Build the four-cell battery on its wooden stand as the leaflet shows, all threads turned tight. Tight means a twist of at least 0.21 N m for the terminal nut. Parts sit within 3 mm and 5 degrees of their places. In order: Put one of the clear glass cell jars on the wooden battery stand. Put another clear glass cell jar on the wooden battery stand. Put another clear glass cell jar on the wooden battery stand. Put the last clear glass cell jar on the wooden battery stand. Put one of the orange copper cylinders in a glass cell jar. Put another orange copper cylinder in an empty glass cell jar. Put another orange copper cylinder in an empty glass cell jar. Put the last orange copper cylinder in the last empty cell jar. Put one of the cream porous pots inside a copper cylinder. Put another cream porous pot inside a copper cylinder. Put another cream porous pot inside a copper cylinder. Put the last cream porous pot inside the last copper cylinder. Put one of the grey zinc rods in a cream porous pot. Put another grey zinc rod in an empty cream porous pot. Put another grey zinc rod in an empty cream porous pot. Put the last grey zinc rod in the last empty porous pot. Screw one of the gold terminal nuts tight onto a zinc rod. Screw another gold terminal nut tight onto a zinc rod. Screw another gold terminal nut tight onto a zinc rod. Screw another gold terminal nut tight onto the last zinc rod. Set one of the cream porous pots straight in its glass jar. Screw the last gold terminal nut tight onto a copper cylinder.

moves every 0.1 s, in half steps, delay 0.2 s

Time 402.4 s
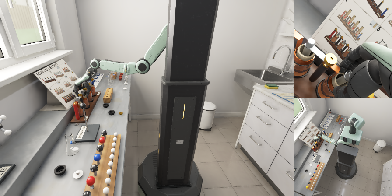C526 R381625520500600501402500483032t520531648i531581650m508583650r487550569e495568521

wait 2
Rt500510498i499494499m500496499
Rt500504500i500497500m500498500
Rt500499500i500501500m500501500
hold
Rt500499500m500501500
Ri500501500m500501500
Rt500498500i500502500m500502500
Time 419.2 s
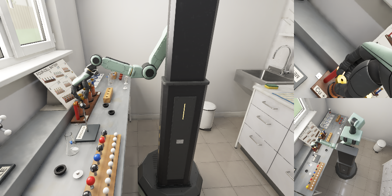C526 R391610480501600499402501478018t520538648i531574650m508576650r487551567e501572506

R472500491501516501500
R489502497501508501500
hold
hold
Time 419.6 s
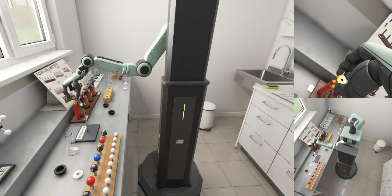C526 R383609477501600500400501493018t520538648i531574650m508576650r487551567e495567502

hold
hold
hold
R501500501
R501502501
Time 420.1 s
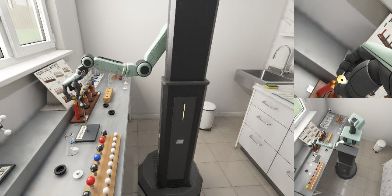C526 R384609477500600500400500493018t520538648i531574650m508576650r487551567e496567502

hold
hold
hold
R500506500
R499512499
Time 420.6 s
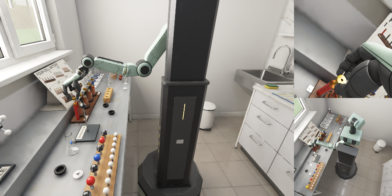C526 R384610477501600500400501493018t520538648i531574650m508576650r487551567e496567502

R499514499
R500514500
R503514500
R503514500
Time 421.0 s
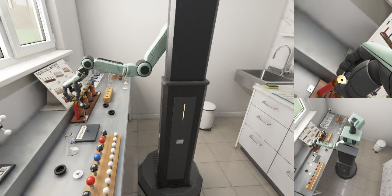C526 R383613477501600500400501493018t520538648i531574650m508576650r487551567e496568502

R500510500
R500512500
hold
hold
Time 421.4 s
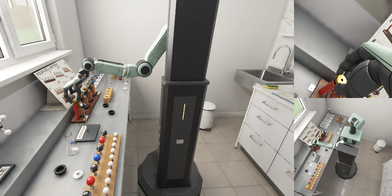C526 R383616477501600500400501493018t520538648i531574650m508576650r487551567e496568502

hold
Rt501514496i499492497m499493497
R501502501500502500500t500505499i499497499m500497499
Rt500499500i500501500m501500500
Rm500501500
Rt500499500i500501500m500501500
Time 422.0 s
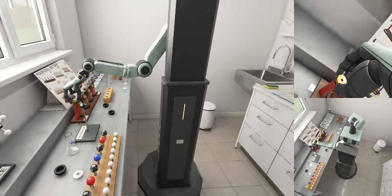C526 R383616477500600500400500494020t520537649i531575650m508576650r487551567e497568502

Rm500501500
Rt500497500i500503500m500503500
R499500516i500503500m500503500
R496500541500498500500
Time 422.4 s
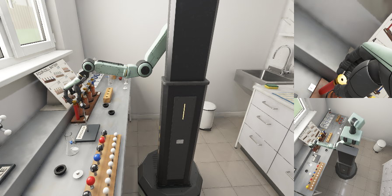C526 R383616477500600500400500494024t520535649i531577650m508579650r487551567e497568502

R486500540
R473500507
R473498473i499501500m500499500r500498505
R486498449r500497508
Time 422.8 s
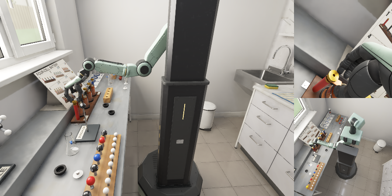C526 R380616483500600500400500493029t520533649i531580650m508581650r487551567e494566505

R500498443t502501500r500498507
R511498441t509505500r500500505
R523498455t513512500r500500502
R541500479t507511499
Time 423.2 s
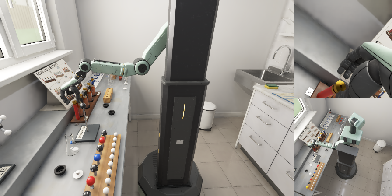C526 R380616473501600500400501493036t516525649i530581650m508580650r487549576e492564500

R547502510t501502500i500499500r500500502
R532498535t498499500
R513498550t497498500r500500502
R500504565m498491497
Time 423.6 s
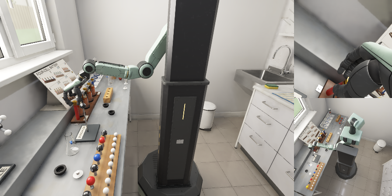C526 R387616472499600500400499493031t521534649i530580650m510588652r487549578e500570501

R490506561t499499500m497484496
R480506551m498486496
R470500524i498490498m500497499
R462496490m500502501
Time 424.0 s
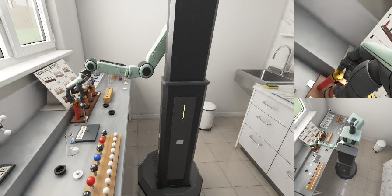C526 R384616483500600500400500493029t520532649i531583651m508578649r487549579e498569505

R468500465i500499500r500500501
R483502449i500501500m500502501
R500500446
R513498442t510506500
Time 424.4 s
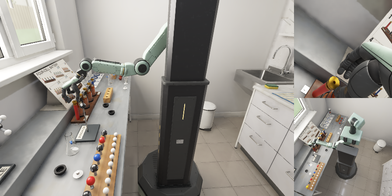C526 R378616479501600501400501493034t510527649i530579650m508579650r487549580e492564502

R526496452t514512500m500501500
R541500479t508512499
R544504513t501502500
R530500538t497499500
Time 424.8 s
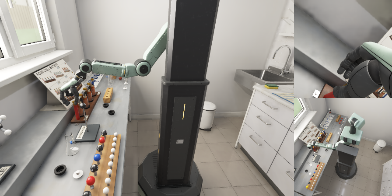C526 R384616469500600501400500493027t522534649i530580650m508580650r487549580e496567499

R514498551t497497500
R503502562m499491497
R490506558m498484496
R479506549i498493499m499485496
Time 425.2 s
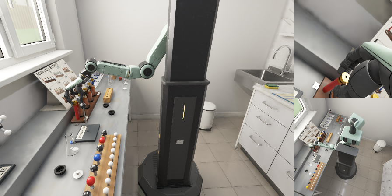C526 R387615477499600500400499492037t520532649i532587651m508590652r487549580e500571503

R470504524i498489498m500497499
R462498490m500502501
R469500466i500499500
R485500450i500502501m500502501
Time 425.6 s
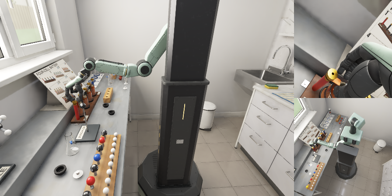C526 R380616483501600500400501493027t520532649i530578649m508578649r487549580e494567505

R500500446
R511500443t509506500
R521498453t512512500
R541500479t506510499
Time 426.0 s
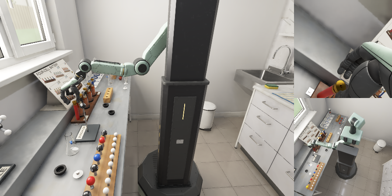C526 R380616473501600500400501493036t517525649i530580650m508580650r487549580e492564500

R545502511t501502500
R531498537t498499500
R514498551
R501502564m499492497
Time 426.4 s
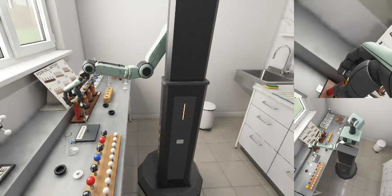C526 R387616472500600500400500493032t521533649i530580650m509588652r487549580e500570501

R490506561m498484496
R479506552i498494499m499486496
R470502524i498489498m500497499
R462496490m500502501
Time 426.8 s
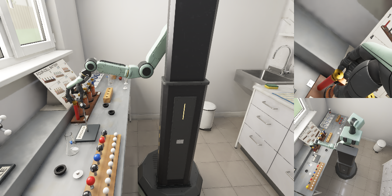C526 R384617483500600500400500493029t520532649i531583651m508578649r487549580e498569505

R468500465i500499500
R483500449i501502500
R502498445m500501500
R513500442t510506500i500501500
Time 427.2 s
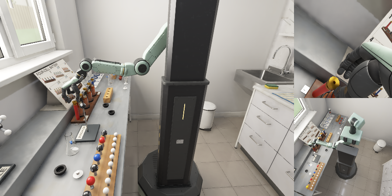C526 R378616479501600501400501493033t510527649i531579650m508580650r487549580e492564502

R524498453t514512499
R541500479t508511498
R544502513t501502500
R530498538t497498501
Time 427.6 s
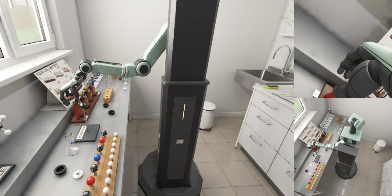C526 R384616469500600501400500493027t522534648i531580650m508580650r487549580e496567499

R513498552
R501504564t498499500m499491497
R491506559m498484496
R479506549i498493499m499486496
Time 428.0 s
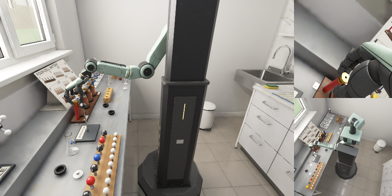C526 R387616477499600500400499492036t520532649i533586651m509589652r487549580e500570503

R469502523i498489498m500497499
R462498490m500502501
R469500466i500499500m500504501
R485500450i500502501
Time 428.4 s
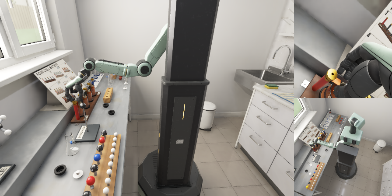C526 R380616483501600500400501493027t520532649i530578649m508578649r487549580e494566505

R500498446
R511498443t510506500i500501500
R523496452t514512500
R540500477t508512499
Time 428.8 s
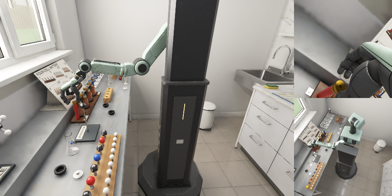C526 R380616473501600500400501493037t516524649i531580650m508580649r487549580e492564500

R545504511t501502500
R531498537t497498500
R514498551m500499500
R501502564m499491498
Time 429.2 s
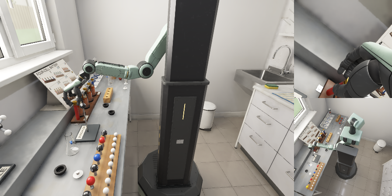C526 R387616472500600500400500493031t521534649i531580650m509588651r487549580e500570501

R491506559m498484497
R479506549i498493499m499486496
R477502531i498489498m500497499
R486496508i499494499m500502501
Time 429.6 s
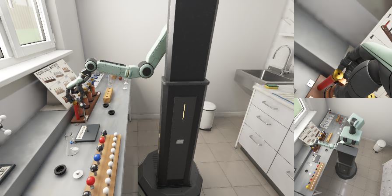C526 R384617483500600500400500493029t520532649i531584651m508578649r487549580e498569505

R496500499i500499500
Ri500502501m500502501
Ri500502500
Ri500501500
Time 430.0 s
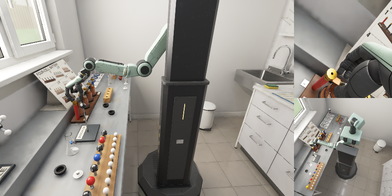C526 R383616484500600500400501493028t520532649i531579650m508579650r487549580e497568506

hold
R500498500
hold
hold
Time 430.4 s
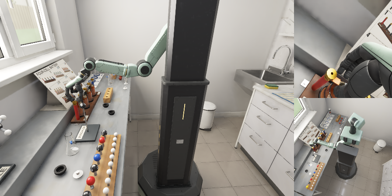C526 R383616484500600500400500493029t520532649i531580650m508580650r487549580e497568506

hold
R484500487
R470500473
R477498458
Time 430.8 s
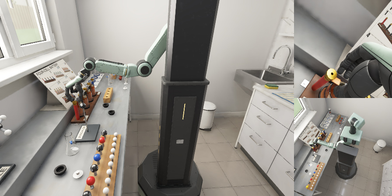C526 R381616483500600500400500493029t520532649i531580650m508580650r487549580e495567505

R493500448
R506500443t506504500
R516498445t512509500
R531498466t511514499
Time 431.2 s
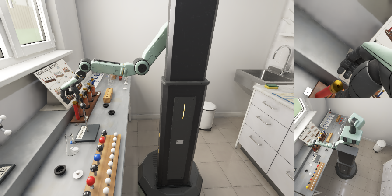C526 R380616474501600500400501493039t513522649i531580650m508580650r487549580e492564501

R548502494t503506499
R541500524t499500500
R523498545t497498500
R507502558m499496498
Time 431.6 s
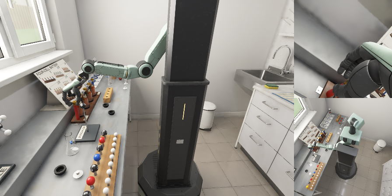C526 R387616471500600500400500493029t522534649i531580650m509584652r487549580e499570500

R497506565m498487496
R484506555m499484495
R474504540i497490498m500491497
R466500508i498490498m500500501
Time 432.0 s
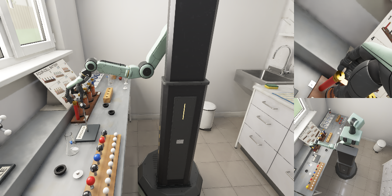C526 R385616482500600500400500493031t520533649i532587651m508579649r487549580e499570505

R463498477i500498499m500503501
R475500455i501501500m500503501
R492500446
R507498445i500501501
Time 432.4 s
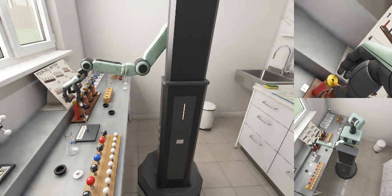C526 R378616480501600501400501493031t514529649i531579649m508580649r487549580e492565503

R517498443t513508500
R531498463t512513499
R547504493t504506499
R541502527t499500500
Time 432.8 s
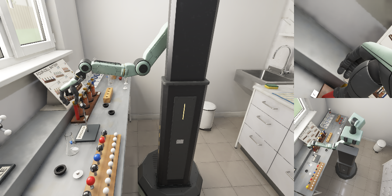C526 R383616469500600501400500493029t521532649i531580650m508580650r487549580e495566499

R523498545
R505500559
R496504566t499499500m498488497
R484506555m498484496
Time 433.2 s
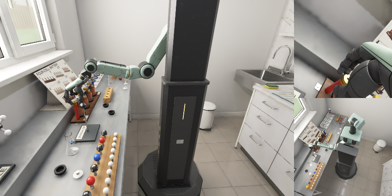C526 R387615476499600500400499492035t520533648i531582650m510592653r487549580e500570503

R474504540i497491498m499490497
R466500508i498490498m500499500
R463498477i500498499m500503501
R476500456i500501500
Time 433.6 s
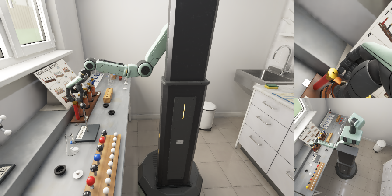C526 R382616484500600500400500493027t520532648i530579650m508576649r487549580e495567505

R492500446
R507498445t506504500
R519498442t514507500
R534500458t517512500
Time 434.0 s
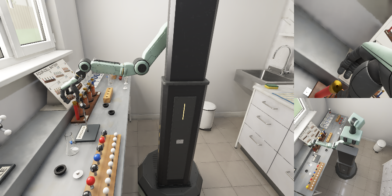C526 R379616476501600501400501493038t507523648i530580649m508580650r487549580e492564501

R547502490t506507499
R540502526t499501500
R522498548t497498500
R507502561m500497499
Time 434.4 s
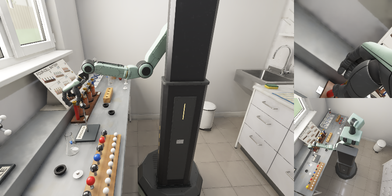C526 R387616470500600500400500493028t523534648i530580649m508583651r487549580e500570500

R496506569t498499500m498488497
R483506557m498483496
R473508547m499487496
R466506514i498492499m500499499
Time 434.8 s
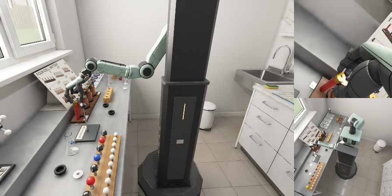C526 R385615481499600500400499492032t520532648i532587651m508580650r487549580e499570505

R462498479i500497500m500503501
R476500453i501500500
R494500443m500502501
R510498442t506503500i500501500
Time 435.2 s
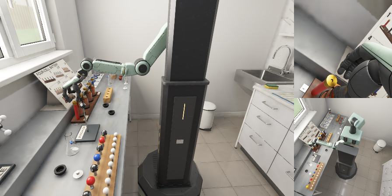C526 R378616480501600501400501493031t513529648i531579650m508579649r487549580e492565503

R520498443t514506501
R533500459t517511501
R545504489t508507500
R538502524t501501500
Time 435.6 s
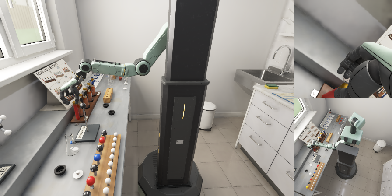C526 R383616470500600500400500493029t520532649i531580650m508580650r487549580e495566499

R522498548t498498500
R505500562
R491504576m498492498
R481506561m497484496
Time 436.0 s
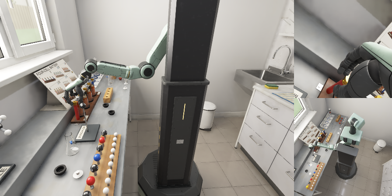C526 R387615475499600500400499492035t520532649i531580650m510594653r487549580e500570503

R476506544501502499500i497493499m499488496
R486500503500486506500i498491499m500498500
R500498466500470511500i500498500m500502501
R506500460500466508500m500503501
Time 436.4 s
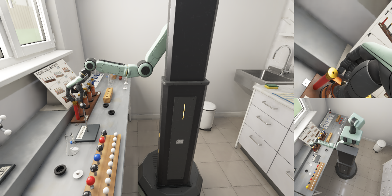C526 R383616483498600500401498488027t520532649i530580650m508577649r487549580e498569506

R504500470497466503500
R501498487499478501500
hold
hold
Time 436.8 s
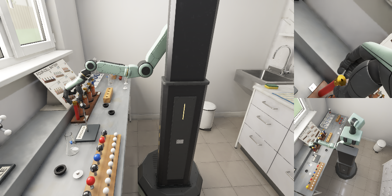C526 R384616477495600499406494466029t520532649i531580650m508580650r487549580e498569506

R500500500
hold
hold
R500500503t500504500i500496500m500497500
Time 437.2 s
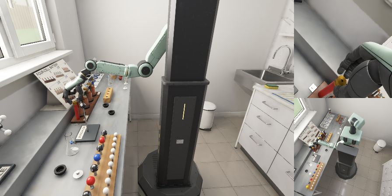C526 R384616476494600498406494466029t520532649i531580650m508580650r487549580e498569506

Rt500505500i500495500m500495500
Rt500505500i500495500
R500500500500504497500t499504500i500499500m500501500
R501500501499520499500t500505499i499497499m500497499
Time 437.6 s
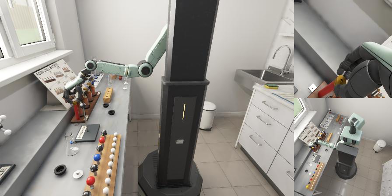C526 R383616477494600498406494466022t520536649i531576650m508577650r487549580e498569506

R503500500500538500500t501516495i499491497m500491496r500500497
R501500499501550501500t503525491i498486496m499486495r500500496
R500500497501554501500t504527490i498485495m499485494
R501498499500556500500t505524491i497487495m499486494r500500497
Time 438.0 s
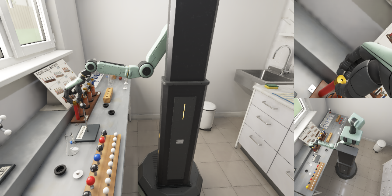C526 R384616477495600499401495491018t518539648i531574650m508577650r487549577e500570503

R500498500501558499500t508523492i497489496r500500497
R500498500501556499500t509526490i497487495m500484493r500500497
R500498500501554501500t510526490r500501497
R500498500501554501500t511526490m500486494r500501497
